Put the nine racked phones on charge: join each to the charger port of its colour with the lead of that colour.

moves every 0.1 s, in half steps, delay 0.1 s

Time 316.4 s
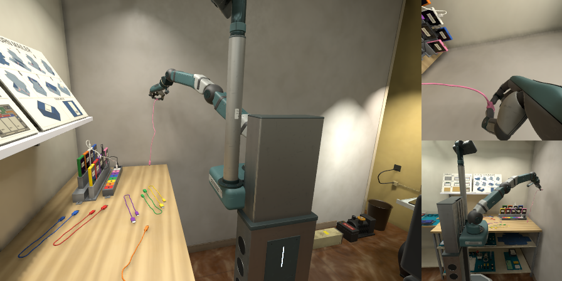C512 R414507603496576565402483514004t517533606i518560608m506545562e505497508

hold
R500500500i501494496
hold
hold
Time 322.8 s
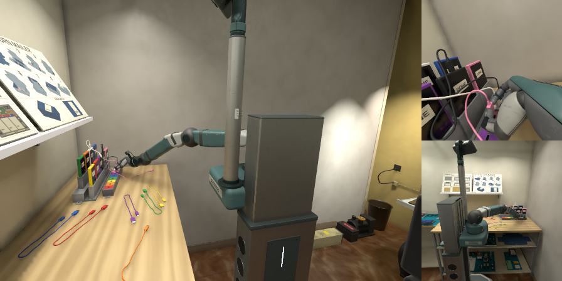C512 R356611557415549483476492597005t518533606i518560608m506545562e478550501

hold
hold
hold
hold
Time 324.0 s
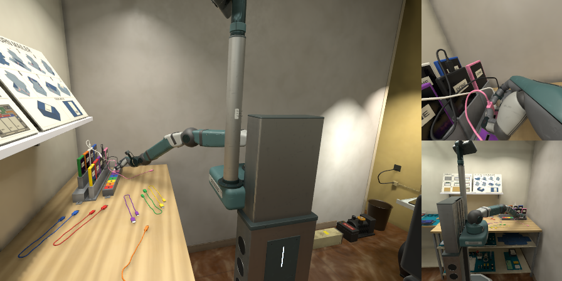C512 R356611557415549483476492597005t518533606i518560608m506545562e478550501

hold
hold
hold
hold
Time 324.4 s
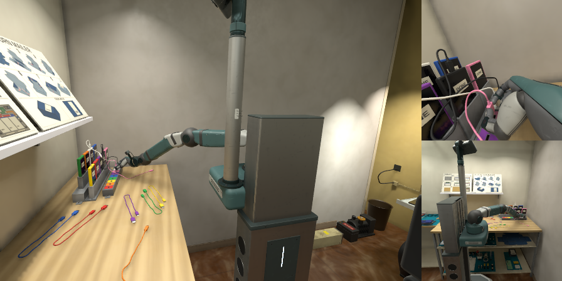C512 R356611557415549483476492597005t518533606i518560608m506545562e478550501

hold
hold
hold
hold
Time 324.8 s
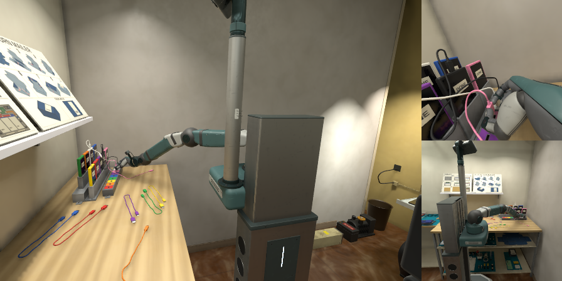C512 R356611557415549483476492597005t518533606i518560608m506545562e478550501

hold
hold
hold
R500500500
R500502500t501508496i502492495
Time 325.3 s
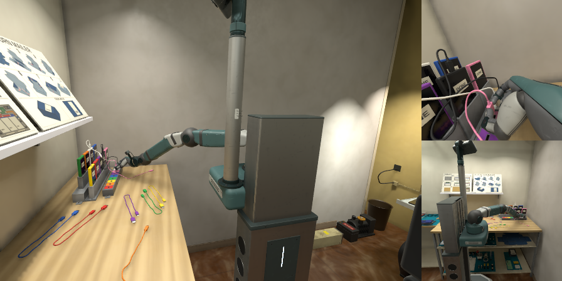C512 R356611557415549483476492597005t518533606i518560608m506545562e478550501

R500508500t501509496
R500512500
R500514500
R500512500
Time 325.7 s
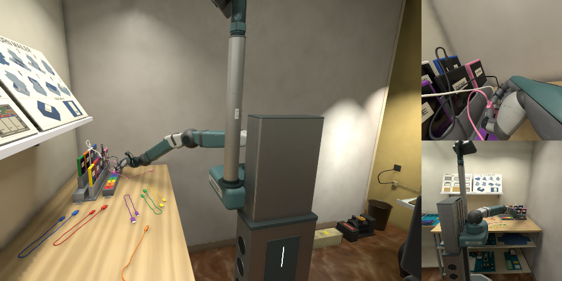C512 R356612557415549483476492597005t518533606i519560607m506545562e478552501

R500512500t500510496i501491495
R499514498t501512495i502489494
R501514497497500499500t501514493i502488493
R501512497t501516492i502486492
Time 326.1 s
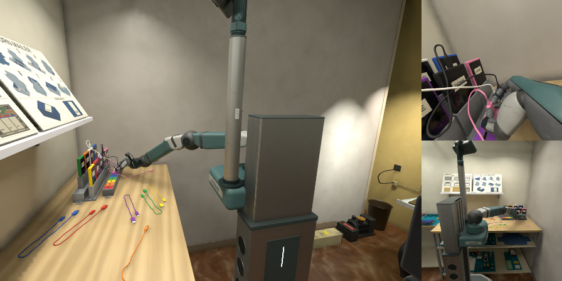C512 R356613557415549483476492597005t518533607i519560607m506545562e479554501

R500508500t501517491i501484490
R498508501t501519489i501483489
R496506500i501483489
R495508498
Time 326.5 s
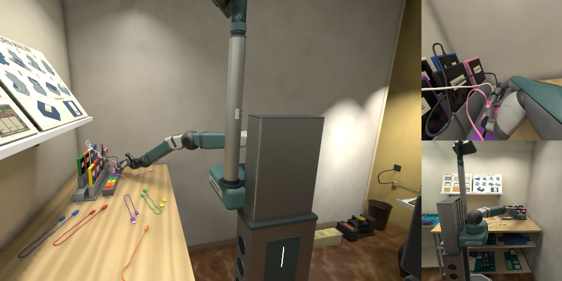C512 R356614557415549483476493597004t518533606i521559607m506545562e479554501

Rt502519489
R499510498
hold
hold
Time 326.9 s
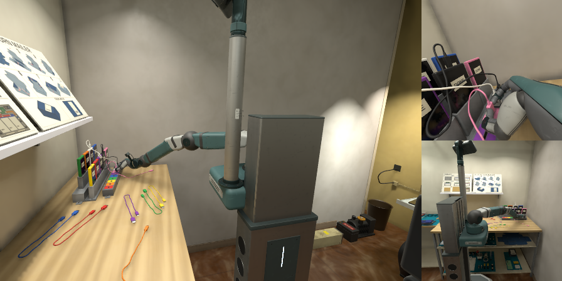C512 R356614557415549483476493597005t517533607i518560607m506545562e479554501

hold
R499512498t503522487i504481487
R499514498
R499518498i504480486
R497518499
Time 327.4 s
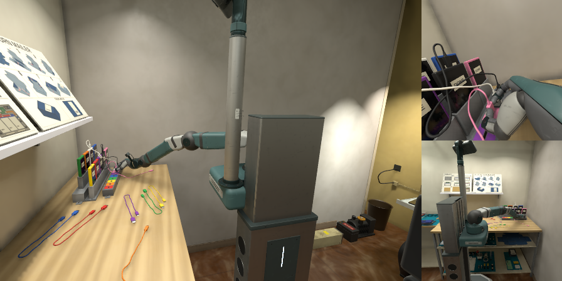C512 R356614557415549483476493597004t518533607i519560607m506545562e479555501

R497520499
R497522499
hold
hold
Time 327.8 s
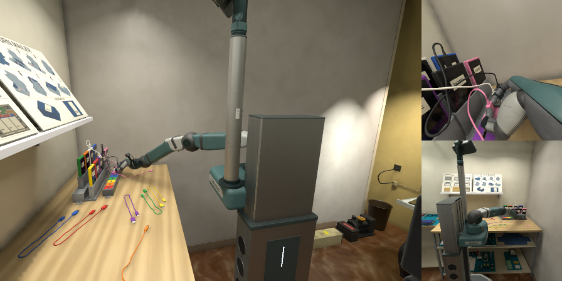C512 R356614557414549483476492597004t519533606i519559607m506545562e479556501

hold
hold
R497522497t502524486
R497526497
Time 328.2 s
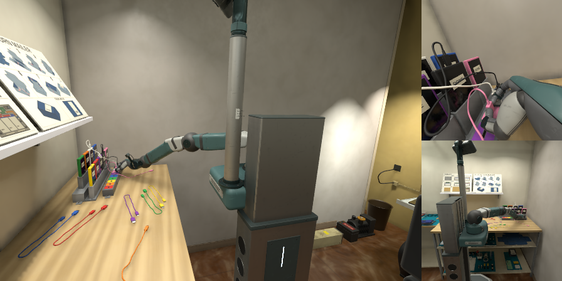C512 R356615557414549483476492597004t519533606i519559607m506545562e479556501

R497530497t502524485
R497530497
hold
hold
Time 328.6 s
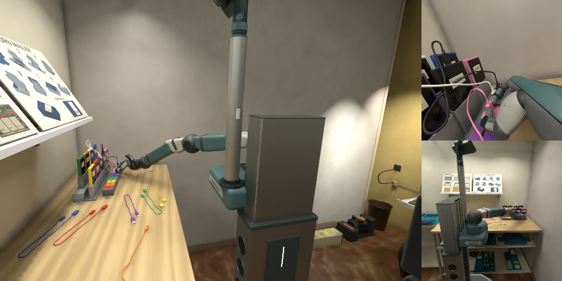C512 R356616557414549483476492597004t520533606i519559607m506545562e479558501

hold
hold
R497514497
R499506498
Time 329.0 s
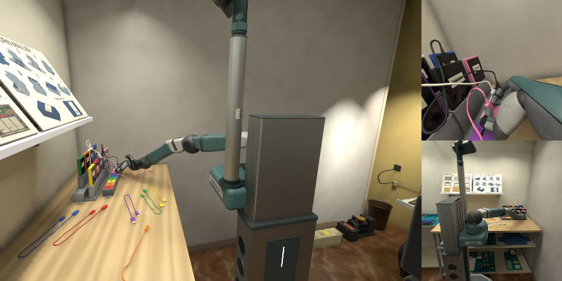C512 R356616557414549483476492597004t521533607i519559607m506545562e479558501

R499498498
R500494500t500519489i502484490
R498492501500500500500t500506497i501494497
Rt500499500i500501500
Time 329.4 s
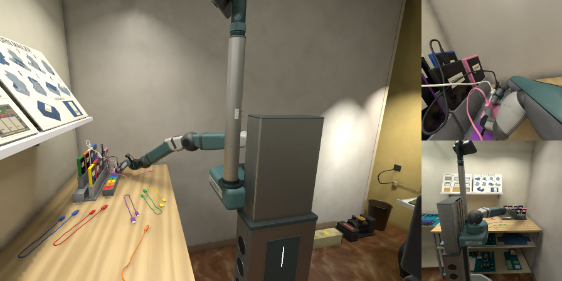C512 R356616557415550483476493597004t520533607i519559608m506545562e479555501

Rt500496500i499504500
Rt501496501
Ri500504500
Rt500499499
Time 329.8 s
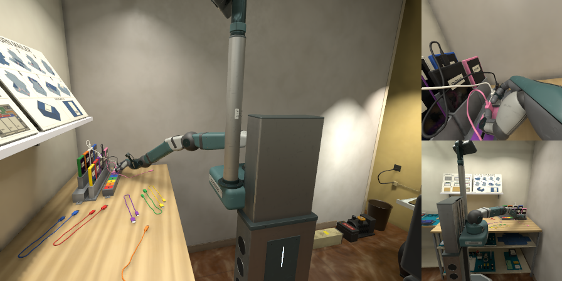C512 R356615557415549483477493597010t521529608i519563608m506545562e479555501

Rt500500499
R502496499t499496500i499506500m500499502
R516484503500502500500t498496500i499507500m500499505
R534470506t497497499i498505500m500499506
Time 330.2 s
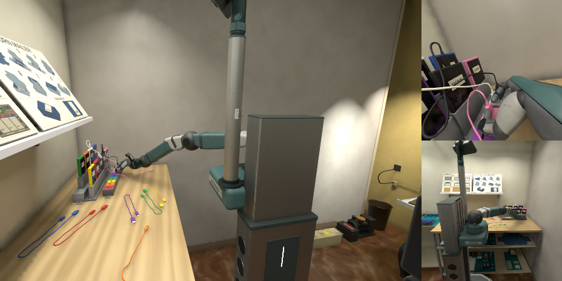C512 R357614557415549483477493597013t520527607i519566607m506545563e479554501

R548462510502504499500i499501500m500500506
R557462515503504497500t498501499m500499508
R565470527505504490500t499505499i500496499m500499505
R576478538507504485500t500503500i500497500m500500504
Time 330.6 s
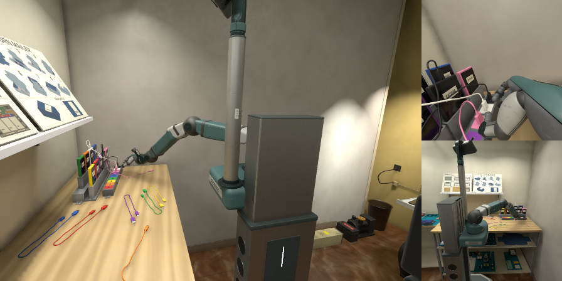C512 R369606561416552487480491598014t517526606i517568607m506543573e482532504

R585486545510504481500t501506498i501494498m500500499
R588492546511502477500t500500501i500499501m500500501
R590494548512502474500t500503499i501496499m500500499
R591494545512502474500t500498501i500502501m500500501
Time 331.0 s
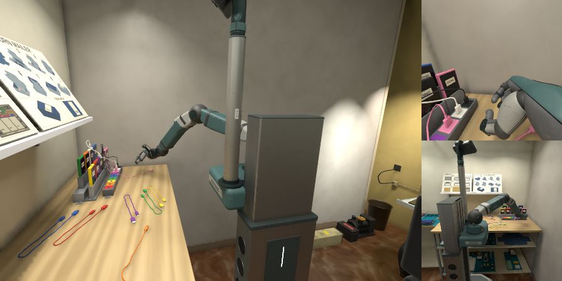C512 R389604572425566494480486597009t517530606i518564607m506543573e489518508

R593492543510500475500
R594492540510500475500t500497501i499502501
R597494537510500475500
R597494532508500476500
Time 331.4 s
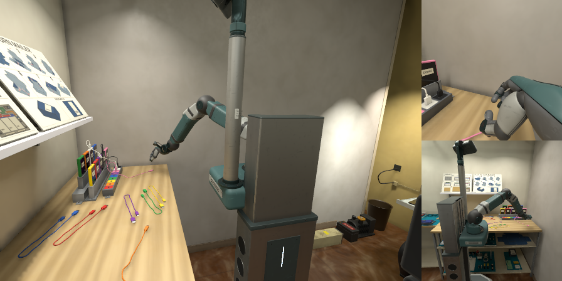C512 R410603580438578500478482596011t518528606i517566608m506543574e498508511

R597492530507500474500
R598494528505498475500
R598494523505498475500
R601494520505496473500
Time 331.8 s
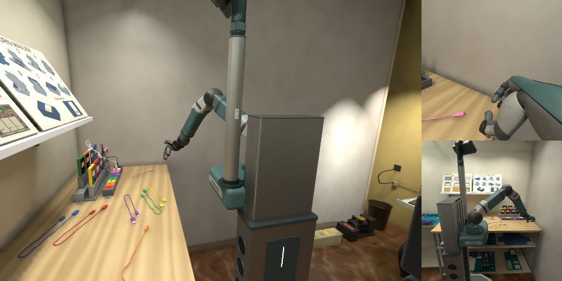C512 R431602586453588503473482595012t517528606i517566608m506543574e507499512

R602492518503496473500
R604494515503496473500
R602494511503494473500
R603494507500494472500
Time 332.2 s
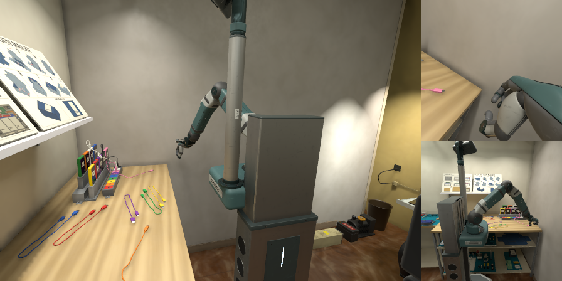C512 R454601589471596505467485593012t517528606i517566608m506543574e517491512

R603494500498494473500
R602494499498492473500
R600494495497492475500
R599494491497492475500
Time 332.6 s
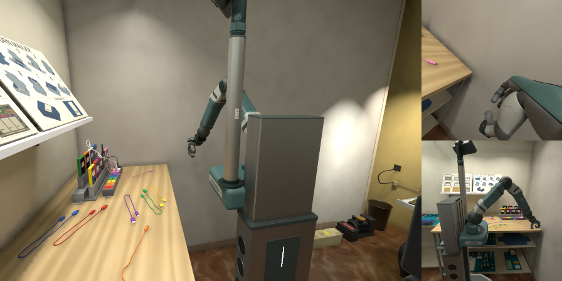C512 R476600588490599503460493591012t517528606i517566608m506543574e525485510

R584496490497492480500
R565498491496494484500
R537498495497496491500
hold
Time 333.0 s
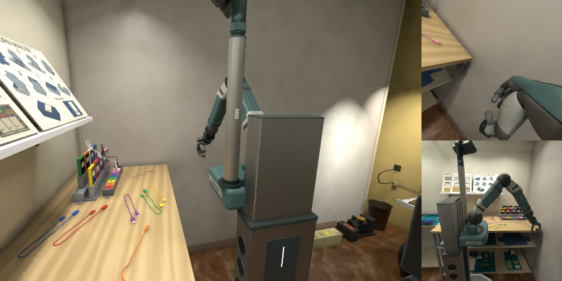C512 R489600586501600501455499590012t517528606i517566608m506543574e530482508

hold
hold
hold
B501500500
B509500500
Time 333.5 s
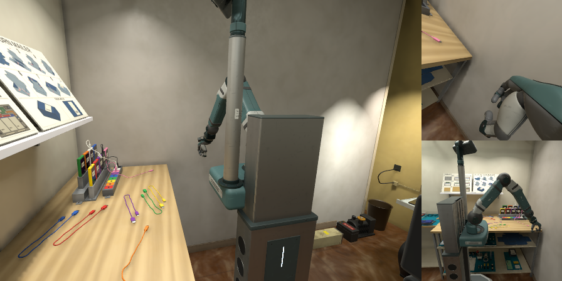C512 R490599586502600500455500589012t517528606i517566608m506543574e531481508

B524500500
R500504504 B539500500
B549500499
B552500499
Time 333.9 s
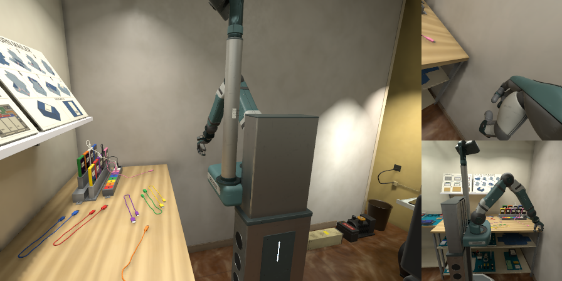C512 R487599597502600501455500589012t517528606i517566608m506543574e527481522

B549500499
B539500500
B524500500
B509500502
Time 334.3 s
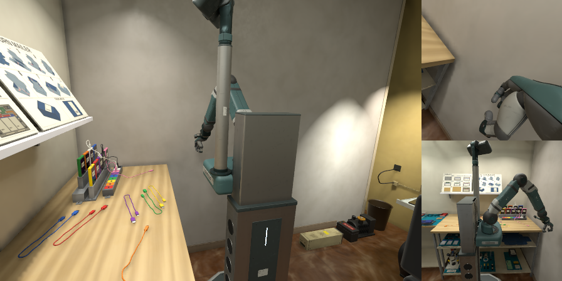C512 R483600615502600500455501589012t517528606i517566608m506543574e523481537

B500500510
B498500523
R498500501 B499500537
R498500501 B500500550
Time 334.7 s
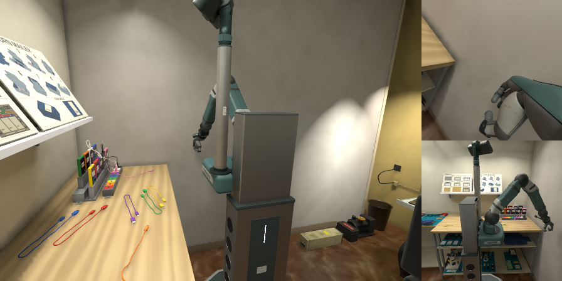C512 R476599614502600500451500587012t517528606i517566608m506543574e519481537

B500500560
R499500498 B500500567
B500500572
B500500575
